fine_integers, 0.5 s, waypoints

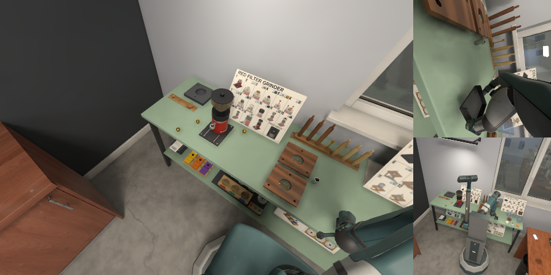R 436 -191 53, 10 -53 -84, 98 18 0, 42, tips 15 8 124, 15 86 125, 7 44 65. Base. Head 37 54. Camera -1 216 861, 47 35 -81, 60 -80 0
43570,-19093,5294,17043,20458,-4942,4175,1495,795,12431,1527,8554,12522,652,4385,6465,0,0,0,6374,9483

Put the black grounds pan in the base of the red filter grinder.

45584,-9511,11749,14320,22078,-4209,2677,1537,2246,12329,1609,7229,12475,651,4488,6301,-5,1,2,6371,9483
